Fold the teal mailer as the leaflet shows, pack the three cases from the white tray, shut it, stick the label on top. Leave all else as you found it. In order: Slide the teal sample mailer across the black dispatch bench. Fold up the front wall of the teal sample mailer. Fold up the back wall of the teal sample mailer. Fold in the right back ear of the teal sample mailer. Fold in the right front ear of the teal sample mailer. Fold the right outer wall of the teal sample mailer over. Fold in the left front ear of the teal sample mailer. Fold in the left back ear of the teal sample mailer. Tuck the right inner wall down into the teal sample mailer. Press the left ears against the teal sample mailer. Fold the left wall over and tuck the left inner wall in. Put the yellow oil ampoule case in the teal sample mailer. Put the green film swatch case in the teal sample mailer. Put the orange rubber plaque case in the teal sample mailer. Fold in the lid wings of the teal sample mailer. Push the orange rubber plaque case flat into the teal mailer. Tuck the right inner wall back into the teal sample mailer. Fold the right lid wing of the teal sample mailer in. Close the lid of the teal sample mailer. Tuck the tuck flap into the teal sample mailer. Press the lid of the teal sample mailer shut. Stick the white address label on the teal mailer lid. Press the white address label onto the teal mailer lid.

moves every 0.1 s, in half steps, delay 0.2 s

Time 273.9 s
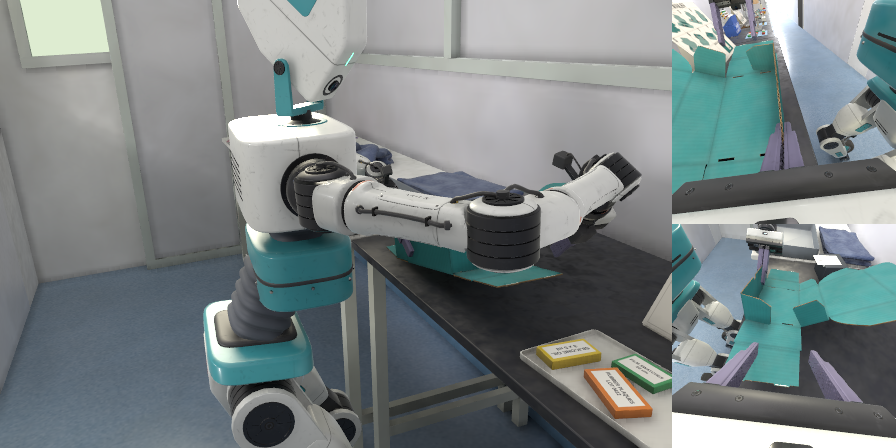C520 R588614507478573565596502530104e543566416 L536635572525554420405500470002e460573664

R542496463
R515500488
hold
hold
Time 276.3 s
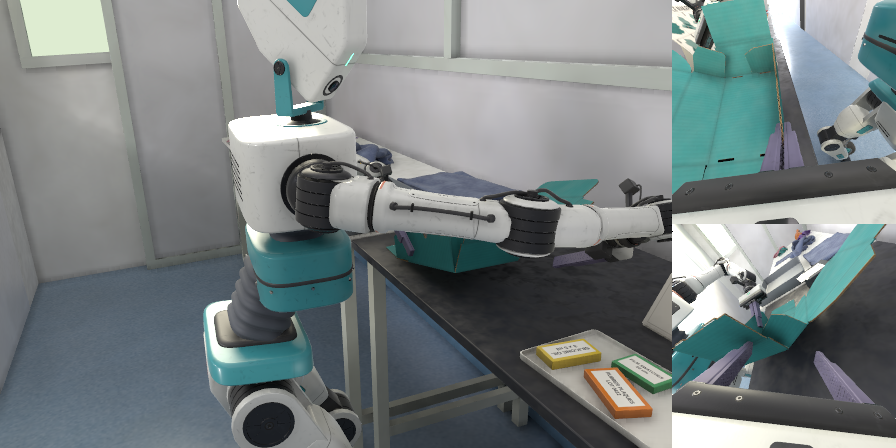C520 R594618530446544572576563519114e563577452 L537635572527553419405500469002e459573664

R491488546501506527500
R487498545511500519494
R481506524517496500500 L501504497503502501500
R478510498518496480488 L502508495507502502500
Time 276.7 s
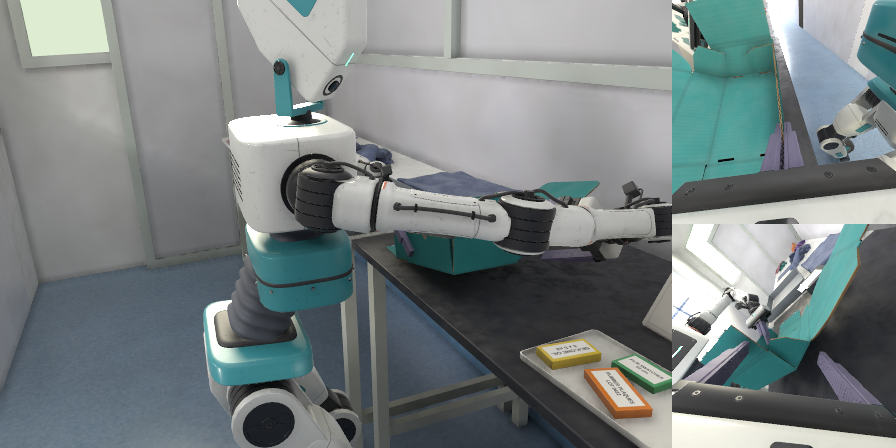C520 R593614538442533574560579512127e564579460 L536635572526554420405500469002e460573664

R479512482519496472500e489498436 L502508493508500504500
R477512483519494472494 L502510493508500504500
R476512486520496473500 L502510495510500503500
R475516484521498475493 L502510495512498504500
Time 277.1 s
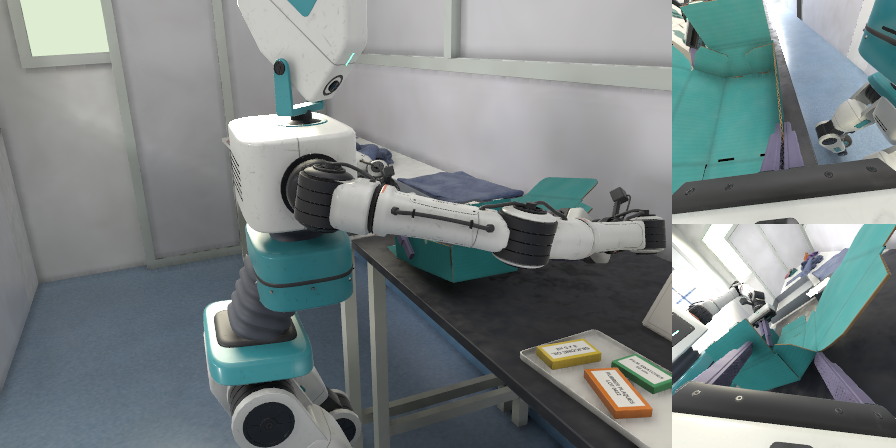C520 R589616540442528576566571525115e563582455 L537636571524558422404500470002e462573664

R473528478524500478500 L502512495516498503500
R470540475526504484488 L503516497516500503500e529482498
R468542478523508492500 L503514497514498503500
R470536481516510498500 L505510496513496501500
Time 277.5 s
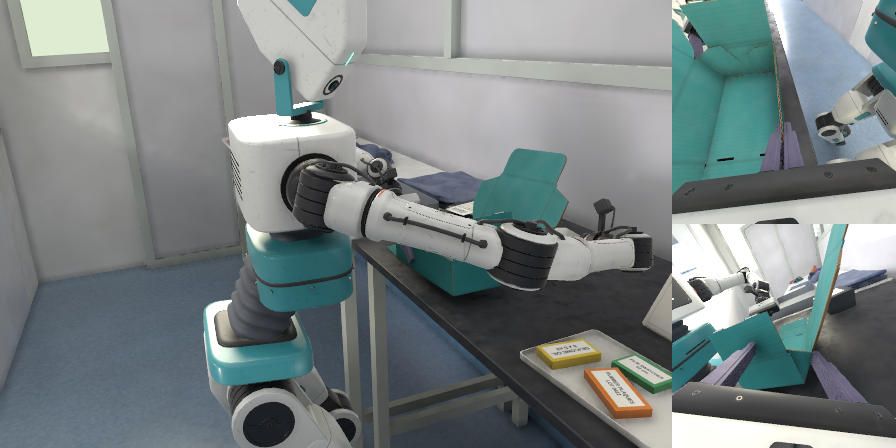C520 R582621535447524581578550536093e558585443 L536639569522567429404501471002e467571664

R479520491509506501500
hold
R494502502 L505498502499496498500
L505498502
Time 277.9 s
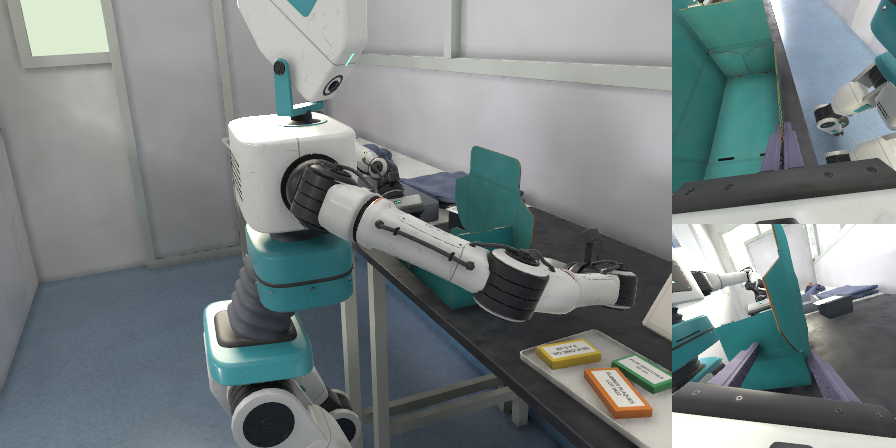C520 R578627532453517586582544536091e552591433 L536641569521572434404502472002e472568663

hold
L507498502
R497502503498500501497
R495504508496510495500
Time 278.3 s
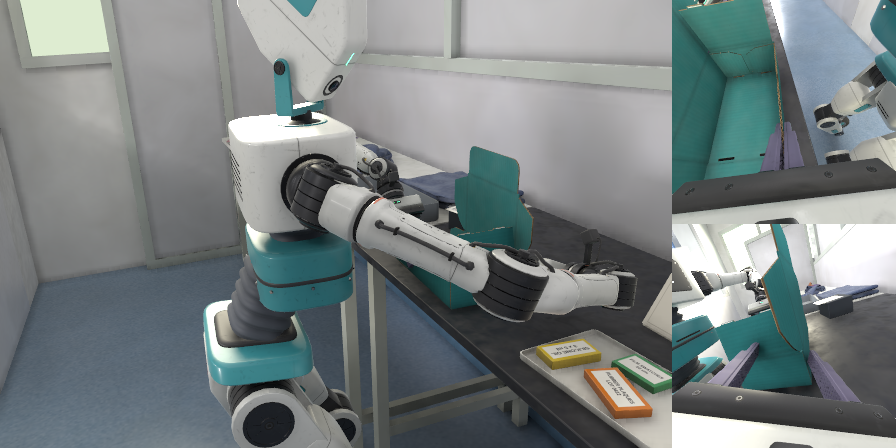C520 R578627532453517586582544536091e551592433 L536642569521572434404502472002e472568663

R494506513493520488493
R493508511496520478500
R494514513500514472495
R493522511503508467500
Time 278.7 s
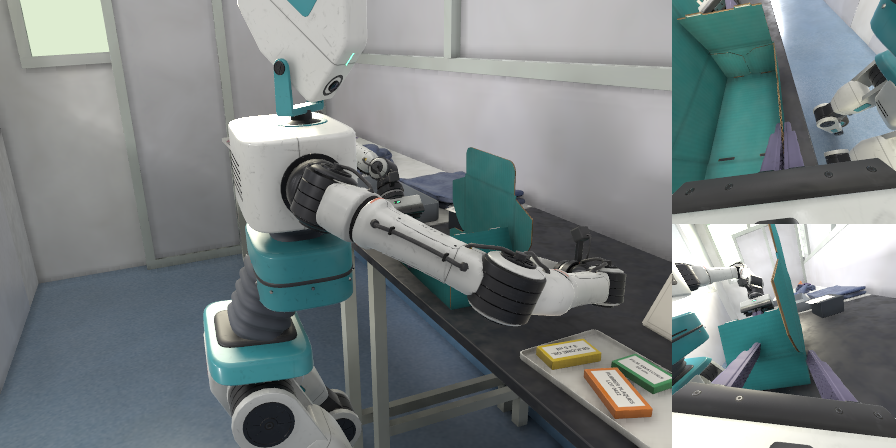C520 R578628533460521589587540529086e549590428 L536642569521573435404502472002e472568663

R495530508505504466500e486502484
R497530503502502478500
hold
R499526503487504505500
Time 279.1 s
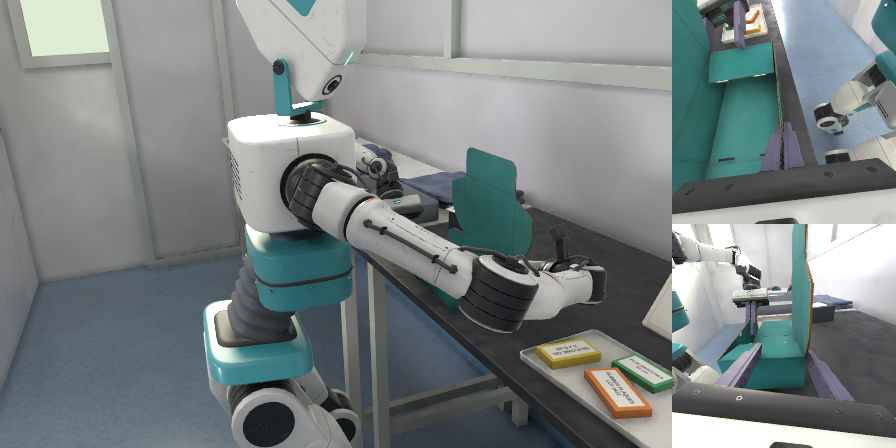C520 R577628534472525593595520524081e544589422 L536642569521573435404502471002e472568663

R498524505480508514505
R496522508476512511500
R495520510474514505506
R493520509473516501500
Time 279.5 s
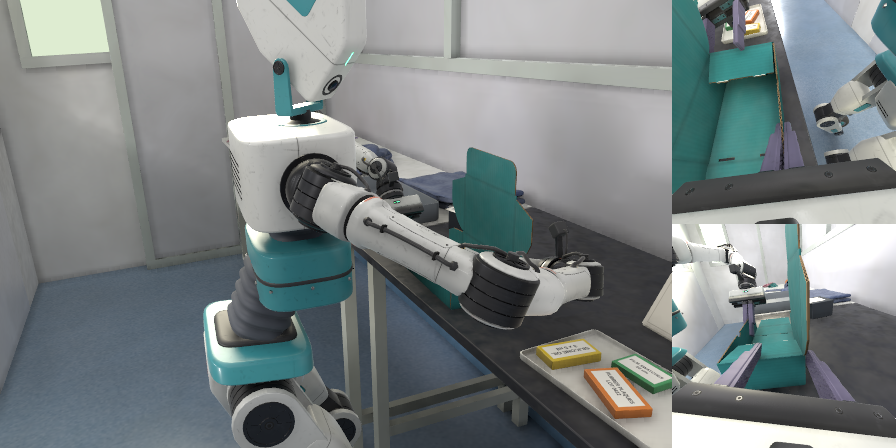C520 R577629535474529592595526518082e544588421 L536642569521573435404502471002e472568663

R491518510475518501513
R495514504474518499500
R500510496473518497506
R504508492474518499500
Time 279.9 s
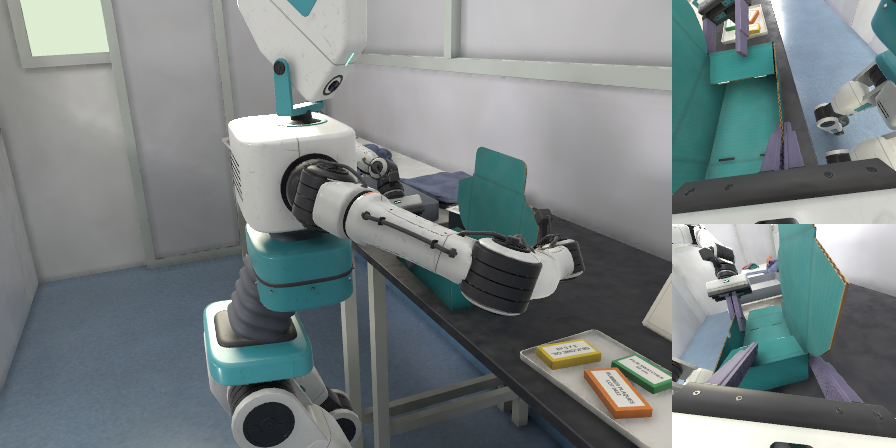C520 R576631537486545588596529501095e544581419 L536642569521573435404502472002e472568663

R505506492476518498506
R505506492475518496500
R504506492475518496507e510440511
R504504492475518496500
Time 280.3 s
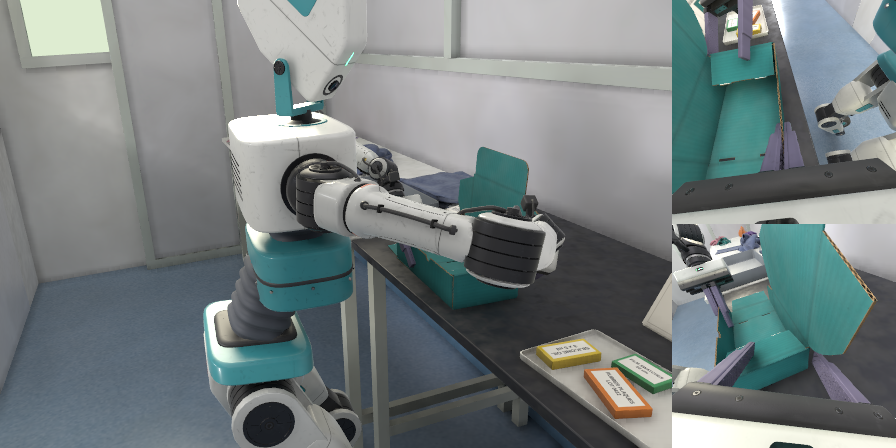C520 R577632535497559581595526484107e544572417 L537641569522573435404503471002e472568663

R504504492475518496491
R498504494473518501500
R492504495468520505483
R490504495467520508500
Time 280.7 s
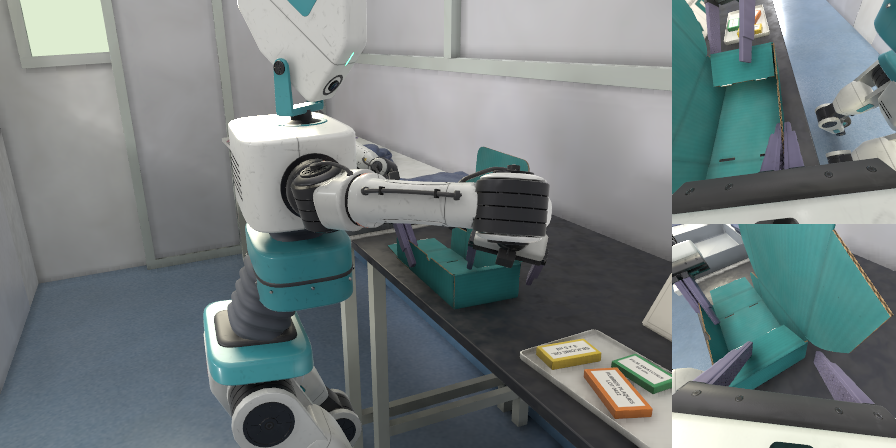C520 R577633533510574567592519465114e547559421 L537641569522573435404503471002e472568663

R488504496467520508491
R485504495467520508500
R483504495470522507492e520454565
R484504497477528506500
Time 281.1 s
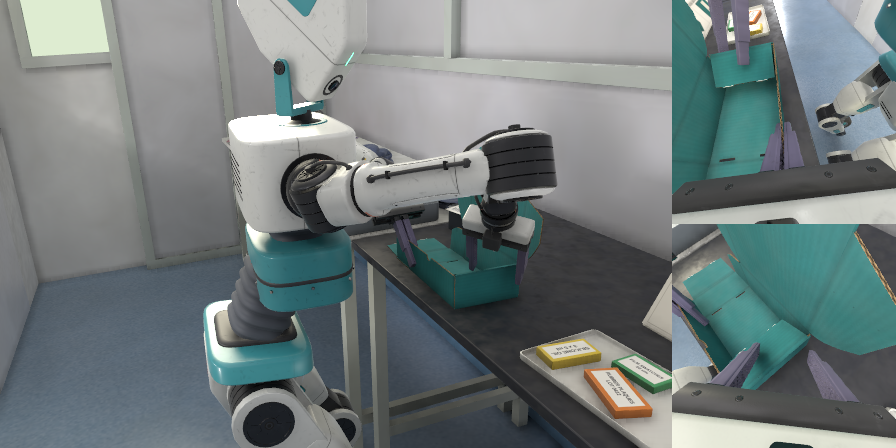C520 R575633533514588546584514448089e552549431 L537641569522573435405503470002e472568663

R485506499483534506493
R485506499487536505500
R485506499489536504493
R483504500489536504500
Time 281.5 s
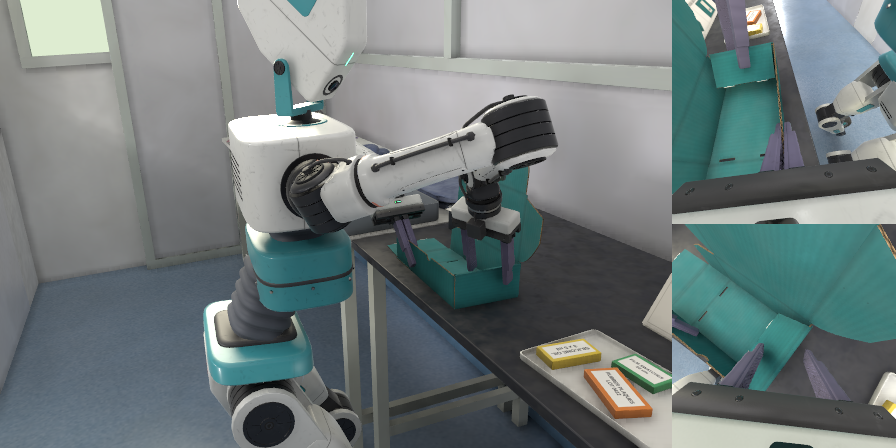C520 R572634532517594528569509428074e555541443 L537641569522573435405503470002e472568663

R483504500489536506492e504480552
R481506501488536507500
R483508500488534507491
R487520499491526505500
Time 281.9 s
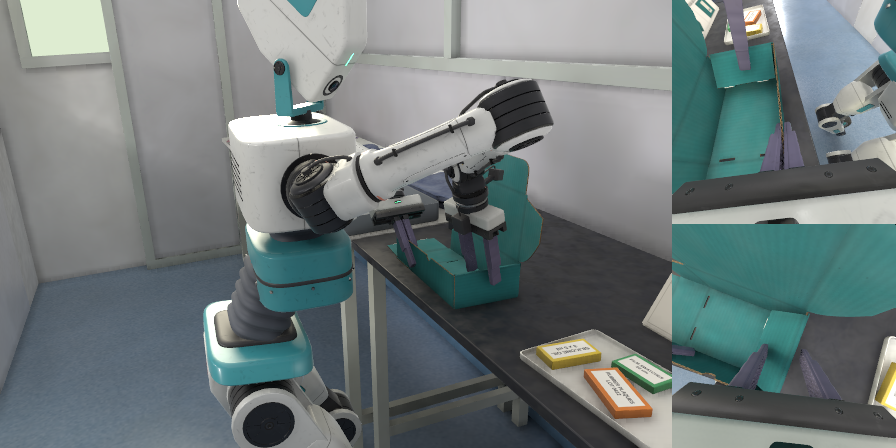C520 R569634532520596517550505413059e557536453 L537641569522573435405503470002e472568663

R492536495494516502489
R493550494
R496550495
R499532498
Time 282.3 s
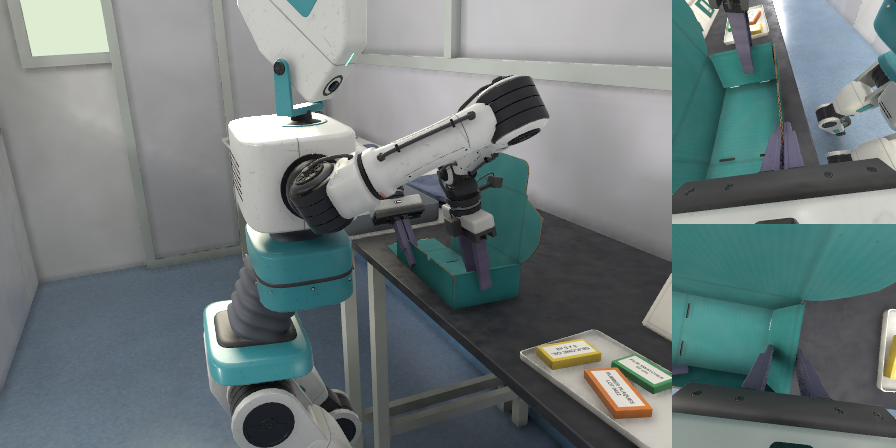C520 R566639531520598507531500405039e558536461 L537641569522573435404503471002e472568663

R500512500501500502490
R500500496
R501496491500500500490
R503496490
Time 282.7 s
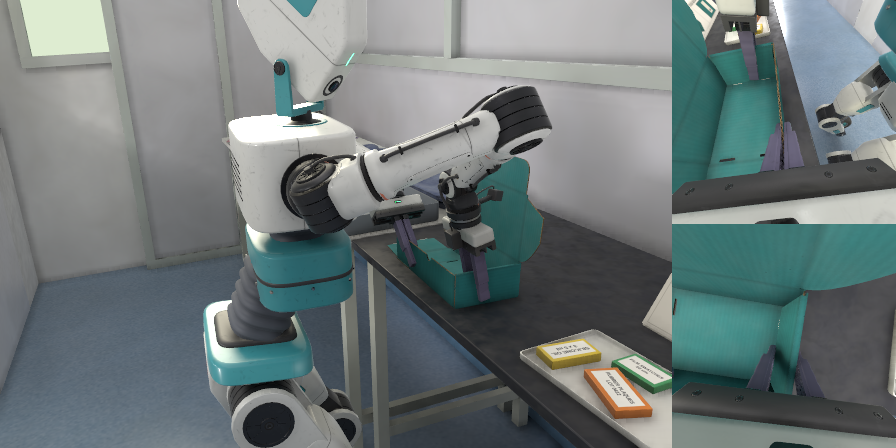C520 R566645531519598507531501405030e560539463 L537641569522573435405503470002e472568663

R503498490
R504498492
R502500495496498500497
R502500495
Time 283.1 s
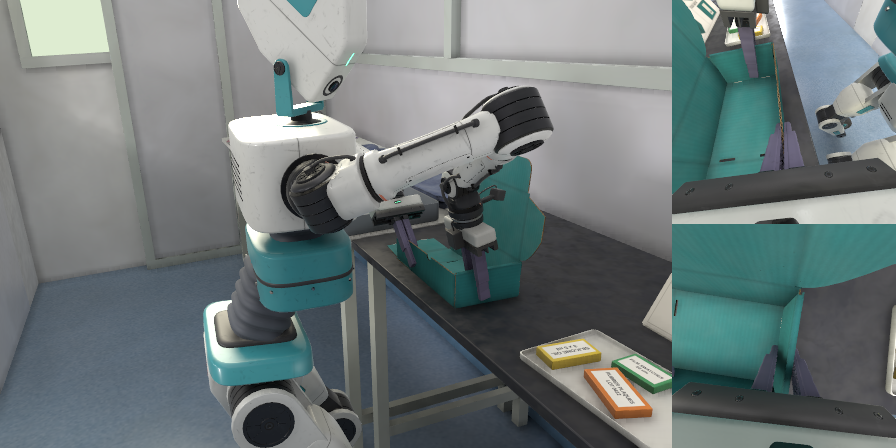C520 R567644530519598508531502405023e559539460 L537641568523572434405503470002e472568663

R500500496497500499490
R500500496497500499490
R500500500497498499492
R502500499497498499492
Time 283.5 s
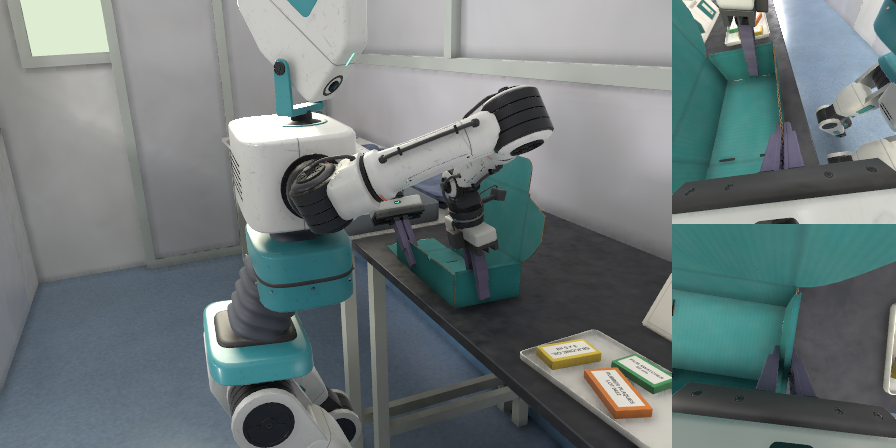C520 R567644529519598507530501405016e559539460 L537641569523572434405503470002e472568663

R501500502499498498495
R499500503502498499495
R498500501502498499500
R498506501
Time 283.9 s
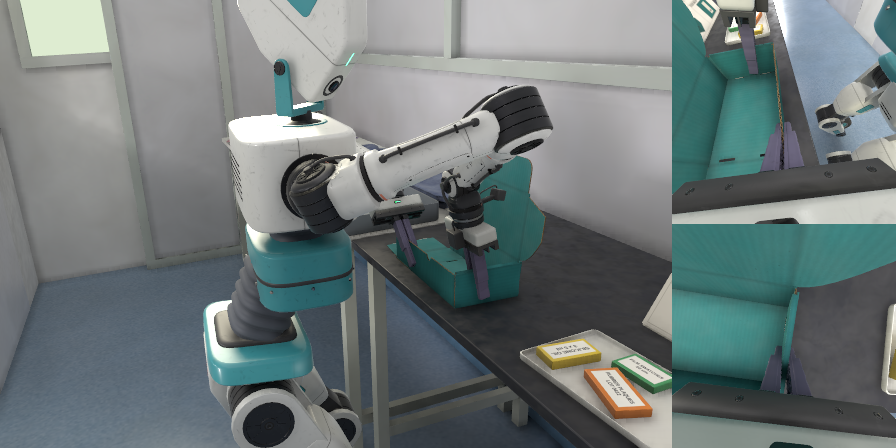C520 R567644529520598506530500405009e559539461 L537641569523572435405503470002e471568663

R500514500
R499520498e503504508
R499526496
R499528496
